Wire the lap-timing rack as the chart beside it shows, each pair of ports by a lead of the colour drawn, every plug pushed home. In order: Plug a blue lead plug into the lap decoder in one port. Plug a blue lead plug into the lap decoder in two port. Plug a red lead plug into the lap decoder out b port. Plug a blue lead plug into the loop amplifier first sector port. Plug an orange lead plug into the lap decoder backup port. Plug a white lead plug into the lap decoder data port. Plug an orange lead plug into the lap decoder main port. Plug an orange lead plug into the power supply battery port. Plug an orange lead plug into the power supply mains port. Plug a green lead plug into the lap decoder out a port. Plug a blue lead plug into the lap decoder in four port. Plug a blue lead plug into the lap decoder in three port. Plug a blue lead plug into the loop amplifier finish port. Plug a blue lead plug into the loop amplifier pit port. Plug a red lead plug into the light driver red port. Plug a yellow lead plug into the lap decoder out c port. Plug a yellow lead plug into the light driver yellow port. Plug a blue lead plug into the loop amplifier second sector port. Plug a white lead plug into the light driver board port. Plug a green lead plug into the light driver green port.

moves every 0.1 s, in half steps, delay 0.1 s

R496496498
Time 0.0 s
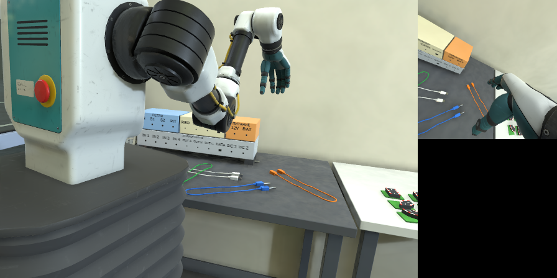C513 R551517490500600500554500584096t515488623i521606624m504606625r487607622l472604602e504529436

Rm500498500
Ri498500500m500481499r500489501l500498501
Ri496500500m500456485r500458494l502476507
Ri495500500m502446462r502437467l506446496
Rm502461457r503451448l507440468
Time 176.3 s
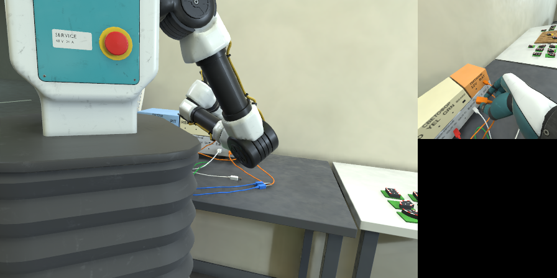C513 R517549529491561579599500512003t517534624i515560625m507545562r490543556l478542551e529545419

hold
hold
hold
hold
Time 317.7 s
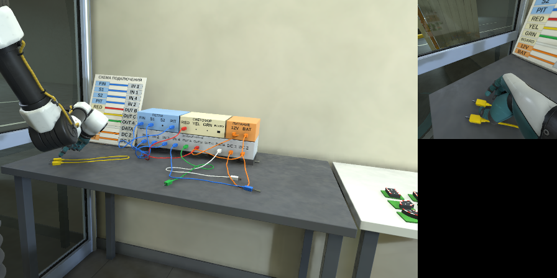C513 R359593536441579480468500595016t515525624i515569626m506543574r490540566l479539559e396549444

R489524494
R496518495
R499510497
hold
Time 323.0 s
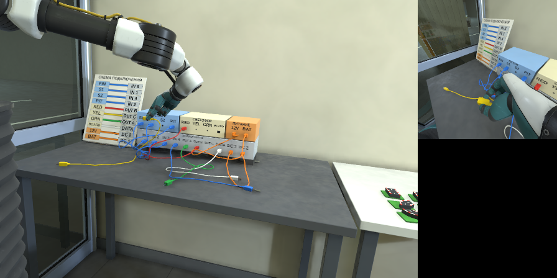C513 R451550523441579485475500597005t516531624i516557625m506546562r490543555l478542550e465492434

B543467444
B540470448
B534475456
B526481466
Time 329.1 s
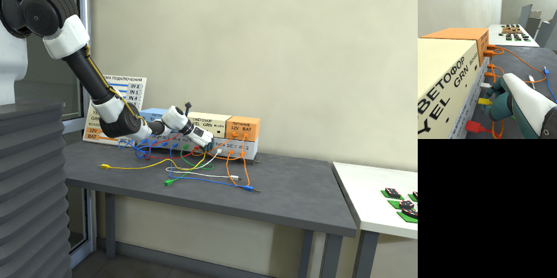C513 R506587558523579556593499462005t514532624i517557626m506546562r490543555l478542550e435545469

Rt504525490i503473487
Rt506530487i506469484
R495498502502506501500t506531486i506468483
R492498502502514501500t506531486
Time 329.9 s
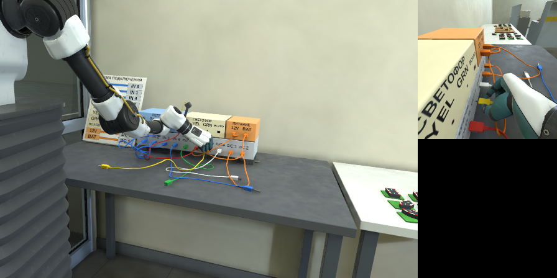C513 R506587559528579554589500454003t513533624i516557626m506546562r490543555l478542550e433543474

R499496518
R499498520501504498500
R500498521503504499500t511530487
R500498521502506501500
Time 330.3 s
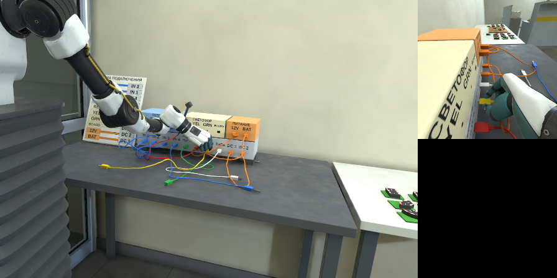C513 R506587560534579551584499445002t510534623i516558626m506546562r490543555l478542550e431539480

R499498520502504501500
hold
hold
R499496506t507517495i503480493
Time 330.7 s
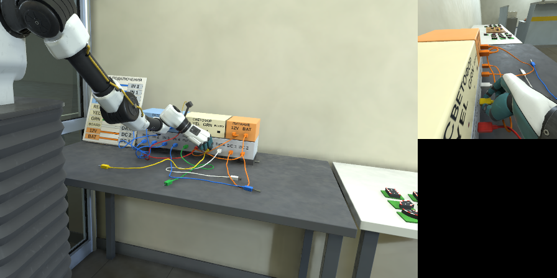C513 R506587561535579550582500442002t510535623i516558626m506546562r490543555l478542550e431537483

R498496499t500502500i500498500
R498496499t500498500i500502500
Rt500496499i500503499
Rt502491500i500509499m500500502r500499502l500499501
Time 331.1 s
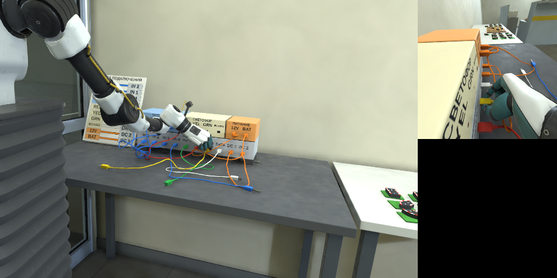C513 R506587561535579550582500443006t509533623i515561627m506546562r490543555l478542550e431538481

Rt504489501i500511498m500500504r500498504l501497503
Rt504495501i500507499m500499505r500498507l500499504
Ri500501500m500498508l501499503
Rt503501501m500498507l501500506
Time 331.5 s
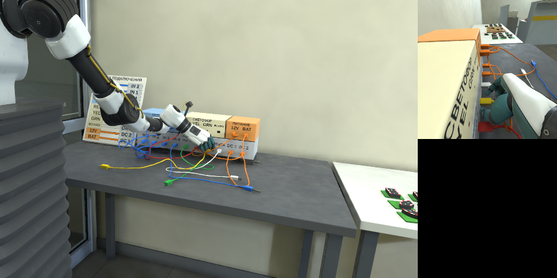C513 R506587561535579550582500443019t513524624i515570625m506545567r490541561l478540554e431538481

Rr500500502
R499496497t503501501m500500502r500500502
Rm500500502r500500502
R499494497t503501500r500500502
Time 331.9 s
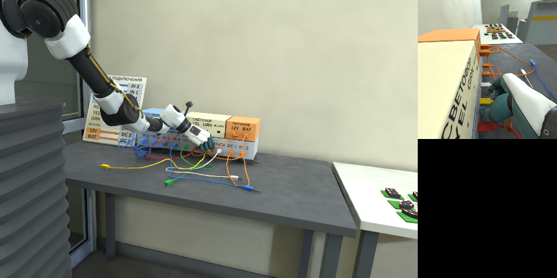C513 R506587561535579550582500443016t514525625i516569626m507543573r490541564l479539559e431538481

hold
hold
hold
R493474483500496500500t502499500
R489454465500490500500
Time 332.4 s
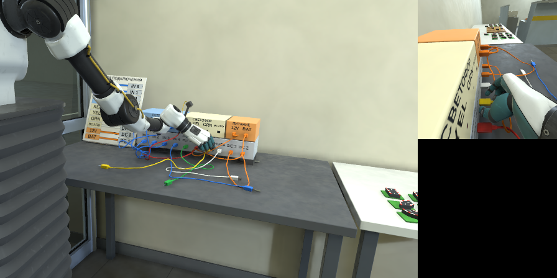C513 R506587561535579550582500443015t515526624i516569626m507543574r490540566l479539559e431539481

R487444452500486500500t500499500
R483444448501480498500t499500500
R477446442501474498500
R469448436503468499500t499500500
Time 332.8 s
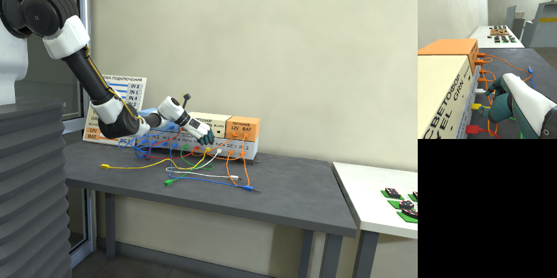C513 R504577553530579554587500451016t516525625i516569626m507543574r490540566l479539559e434546466

R457450432503462499500t499500500
R442460430501456498500
R428476439500450500500
R418492449500446500500
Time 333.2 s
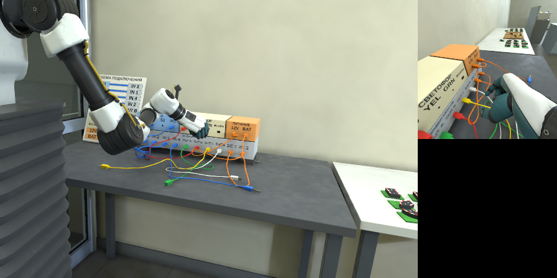C513 R494568539516578561597499476016t515525625i516569626m507543574r490540566l479539559e443549440

R412506462500444500500
R410518470499446502500
R409524474497446501500
R408528473497446501500
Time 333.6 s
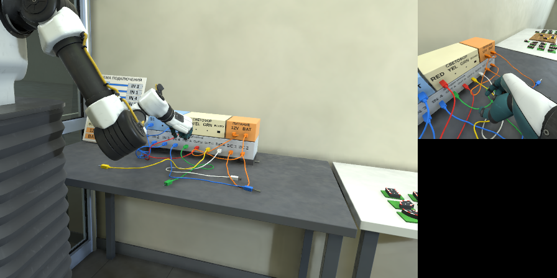C513 R476568531492578562599499514016t515525625i516569626m507543574r490540566l479539559e448544418

R407528471500448500500
R425524475500460500500
R459512487500480500500
hold
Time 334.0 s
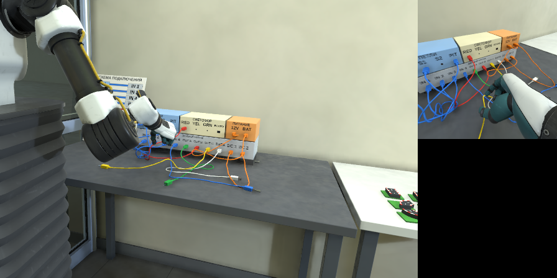C513 R457574524472579555588499547016t515525625i516569626m507543574r490540566l479539559e446542406

hold
hold
hold
hold
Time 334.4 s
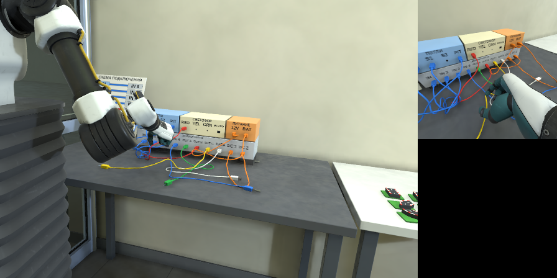C513 R456575524470579554587499549016t515525625i516569626m507543574r490540566l479539559e445541405

R497502505
hold
R497500505
R496498503
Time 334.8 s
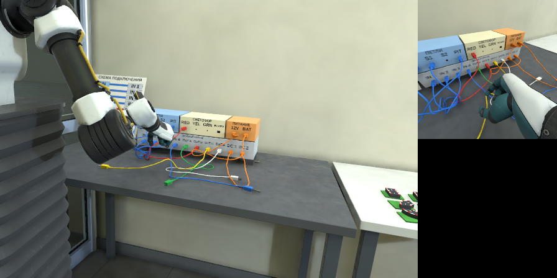C513 R455575525470579554587499549016t515525625i516569626m507543574r490540566l479539559e445542406

hold
hold
B501505499
B502517497
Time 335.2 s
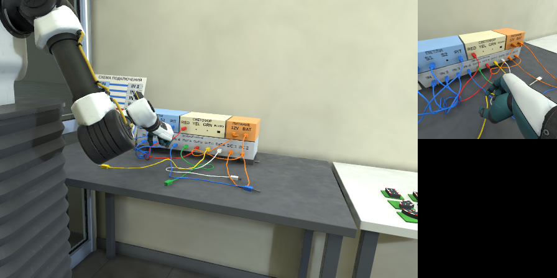C513 R455575525470579554587499549016t515525625i516569626m507543574r490540566l479539559e444542406

B503528495
B504530494
B503520496
hold
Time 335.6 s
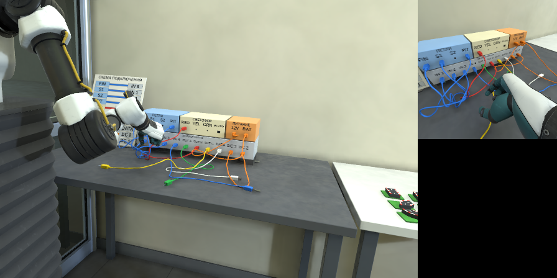C513 R445574526471579555588499548016t515525625i516569626m507543574r490540566l479539559e434543407

R516506500499498502500
hold
hold
hold
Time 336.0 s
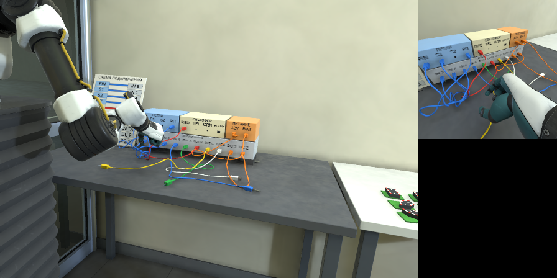C513 R446576526470579554587500549016t515525625i516569626m507543574r490540566l479539559e434542407

hold
hold
hold
hold
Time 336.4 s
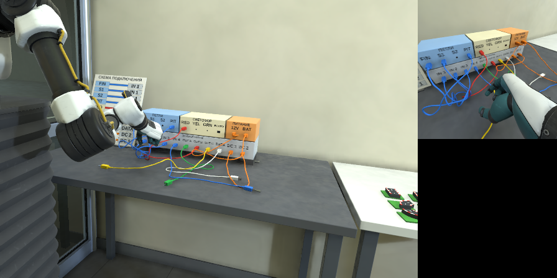C513 R445575526470579554587499549016t515525625i516569626m507543574r490540566l479539559e433542407

hold
R470510493500482500500
R440522486498462499500
R426528481498454499500
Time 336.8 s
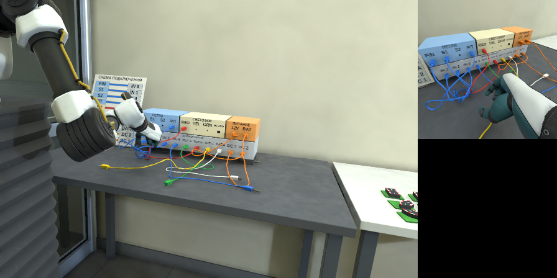C513 R442577525466579551583500556016t515525625i516569626m507543574r490540566l479539559e433542406

R426530481500452500500
R424530482501452503500
R425530483499452502500
R424530484500450500500
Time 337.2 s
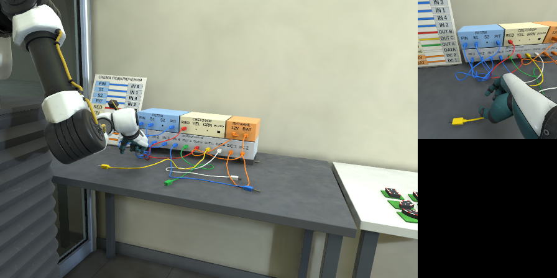C513 R428583521452579539563500578016t515525625i516569626m507543574r490540566l479539559e429542402

R429528485500454500500
R455516492499472502500
R481504497499488502500
hold
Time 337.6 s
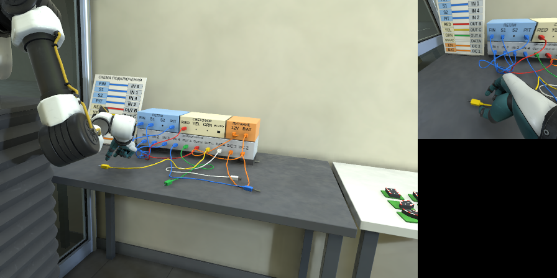C513 R414588517443579523537500593016t515525625i516569626m507543574r490540566l479539559e426544403

hold
R488510510498496499500
R478522520498494499500
R473526524500492500500
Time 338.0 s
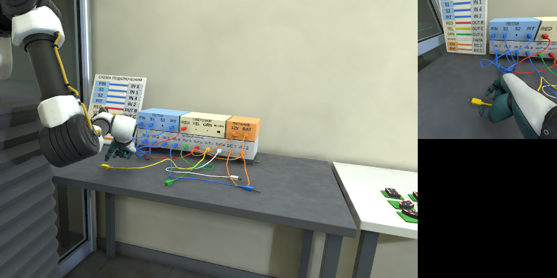C513 R413590518442579521535500594016t515525625i516569626m507543574r490540566l479539559e425545404

R474526523501492498500
R477528517
R483528511
R491526504
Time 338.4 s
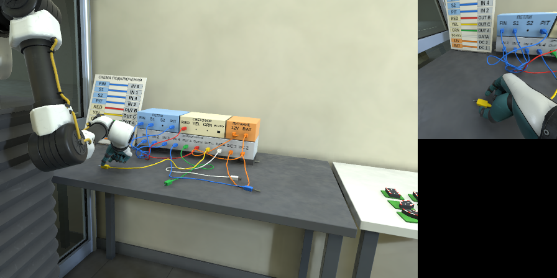C513 R408595522442579519531500595016t515525625i516569626m507543574r490540566l479539559e416551410

R495520502
R497510501
hold
hold
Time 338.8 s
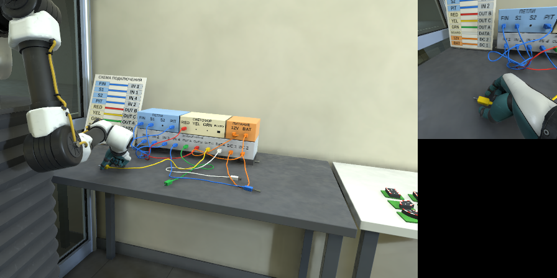C513 R407600522442579519531500595016t516525625i516569626m507543574r490540566l479539559e413553411

hold
Rt499505500i500495500
hold
Rt499506500i500494500
R499500502t499505500i500494500
Rt499505500i500494500
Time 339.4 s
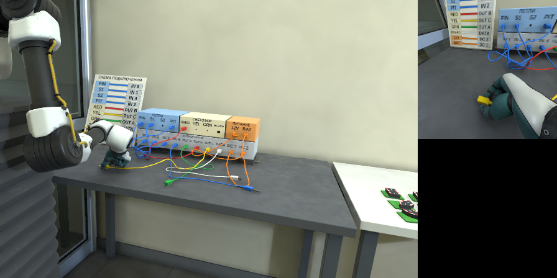C513 R407600522442579519531500595008t516530625i516563626m507543574r490540566l479539559e413553411

Rt499505500i501494500
Rt498502499i500498499
Rt499508497i501492497m500500499r500500499
Rt500514495i502487495m500500497r500500497l500500497
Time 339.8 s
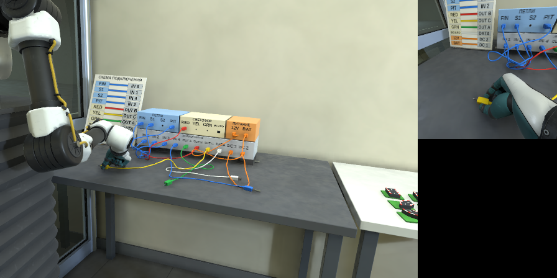C513 R407600522442579519531500595005t517532625i516560626m507543574r490540566l479539559e413552411

Rt500517494i503484494
Rm500500497r500500497
Rt499511497i501489497m500500497r500500497l501501498
Rt499506498i500493498m500500497l501501498
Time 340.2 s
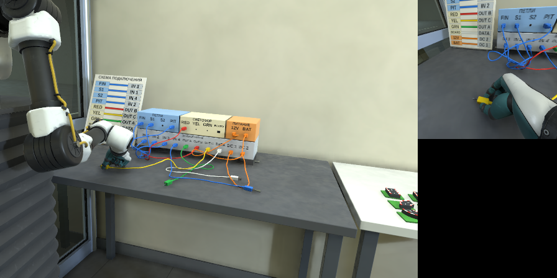C513 R407600522442579519531500595003t517534624i516559625m507543571r490540562l479540556e413553411

Rt499507498i501492497m500500497r500500497l500500498
Rt500509498i501490497m500500497l500500498
R504480502500506500500t501514496i503486495m500500497r500501497l500500498
R510448503500514500500t501519494i503482493m500500497l500501498
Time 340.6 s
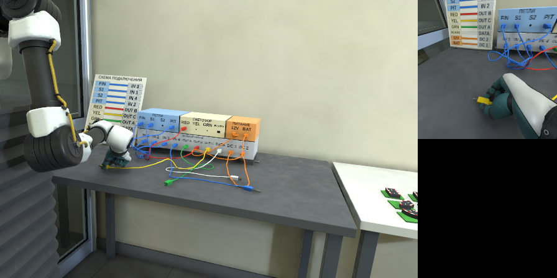C513 R408600522442579519532500595004t516533624i516559625m507543567r490540559l479540553e413553411

R524424502500526500500t501517494i503484494m500500497
R543422500500540500500t501513496i502488496m500501498r499501498l500501499
R560432503499548502500t501516495i502485495m500501498l500501499
R576440511502548501500t502518494i503482493r499501499
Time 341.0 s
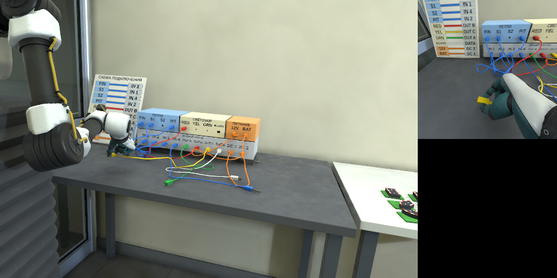C513 R415585523448579532552500585003t516533624i516559626m507544564r490542556l478541552e415550407

R585450519502546501500t502521492i504479491m500501499r500501499
R590456528500546500500t502523491i504476490
R589462534498544499500t503526489i502474487r500501500
R588464538499542497500t505527488i501473486
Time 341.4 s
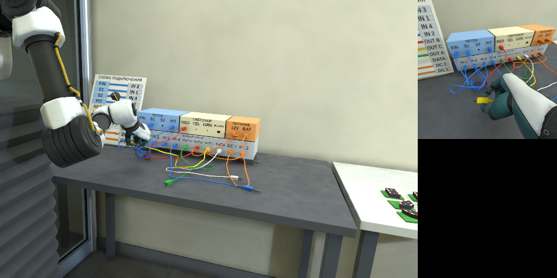C513 R433576527460578547577500564003t514534624i519559626m507545562r490543556l478542551e426546407

R589466541499542497500t506527489
R588468543499542497500i505474487
R587470545496542498500
R588472547496540498500
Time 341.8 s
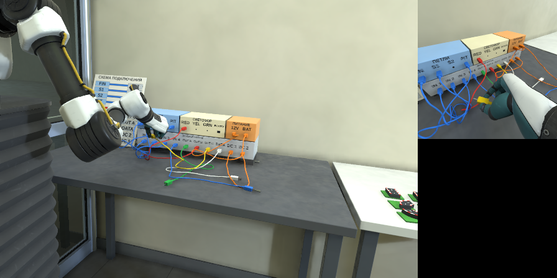C513 R453569535476579556592500539003t517533624i516558625m507545562r490543556l478542551e434545417

R587474549496540498500
R590474548496542498500
R584478550498544499500
R584482554498548499500
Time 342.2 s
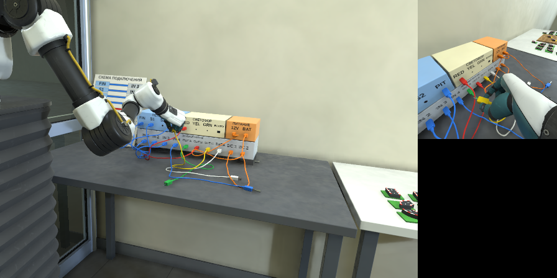C513 R473564544493580559599500511003t517533624i516558625m507545562r490543556l478542551e436547434

R574496558498550499500
R555514563496550498500
R528522554496540498500
R506512531498520499500
